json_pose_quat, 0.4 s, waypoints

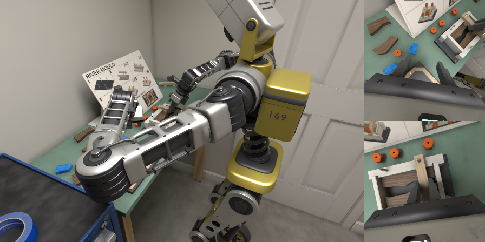R 417 -140 56, 45 3 -89, 8 -100 0, 21. L 427 156 135, 38 -45 -81, -77 -64 0, 65. Base. Camera -71 671 614, 39 -74 -55, -88 -48 2
{"right": {"position": [0.417, -0.140, 0.056], "rotation": [0.008, -0.971, -0.038, -0.234], "gripper": 0.021}, "left": {"position": [0.427, 0.156, 0.135], "rotation": [0.132, 0.860, -0.405, 0.281], "gripper": 0.065}, "base": [0.000, 0.000, 0.000]}

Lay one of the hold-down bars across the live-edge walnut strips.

{"right": {"position": [0.416, -0.140, 0.056], "gripper": 0.034}}
